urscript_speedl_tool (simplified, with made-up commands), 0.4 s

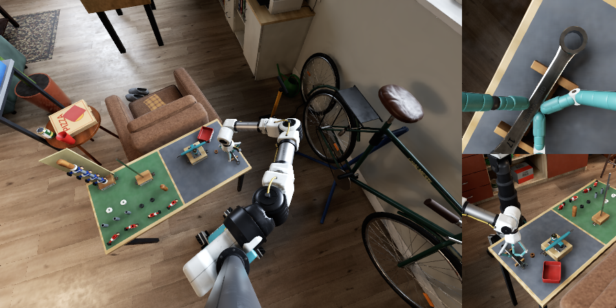R -6 1171 532, 10 99 6, -85 12 -52, 12, tips 0 -20 168, 7 5 168, -7 5 168. Camera 1166, 0 91 42, 100 0 0

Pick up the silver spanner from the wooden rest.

speedl(in_tool([0.000, 0.000, 0.000, 0.00, 0.00, 0.00]), a=5)
rq_move(255)
set_thumb([0.000, 0.009, -0.004])
set_index([-0.009, -0.006, -0.007])
set_middle([0.008, -0.005, -0.006])
